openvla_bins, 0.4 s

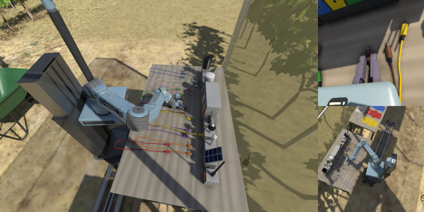R 168 13 1007, 80 49 36, -20 77 -61, 10. Camera 812, -6 -63 -77

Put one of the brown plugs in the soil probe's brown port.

127 124 123 128 128 128 0
